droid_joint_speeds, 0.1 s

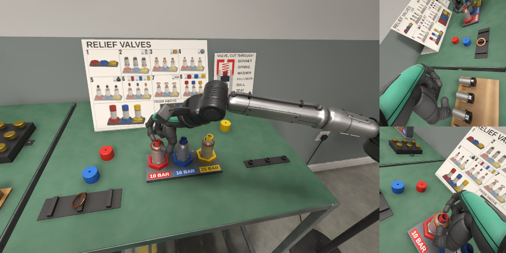R joints 84 61 -79 120 64 -51 49, 502 -99 77, -2 26 -96, 94 34 7, 19, tips 17 23 107, 17 69 108, 7 45 66, -10 42 58, -22 41 53. L joints 116 75 -101 86 122 -71 -51, 521 361 152, 0 0 -100, -51 86 0, 13, tips 17 -27 107, 17 -67 108, 6 -43 74, -10 -41 66, -22 -40 59. Torso joints 222. Base. Head -22 31. Camera 150 -33 433, 71 -32 -63, -37 -93 6

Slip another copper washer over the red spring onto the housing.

[-0.01, 0.00, 0.00, 0.00, -0.01, 0.01, 0.00, 0.84, 0.001, -0.012, 0.011, -0.005, 0.020, 0.012, 0.000, 0.000, 0.000, 0.000, 0.000, 0.000, 0.000, 0.000, 0.000, 0.00, 0.00, 0.00, 0.00, 0.00, 0.00, 0.00, 0.86, 0.000, 0.000, 0.000, 0.000, 0.000, 0.000, 0.000, 0.000, 0.000, 0.000, 0.000, 0.000, 0.000, 0.000, 0.000, 0.000, 0.000, 0.000, 0.00, 0.00, 0.00]
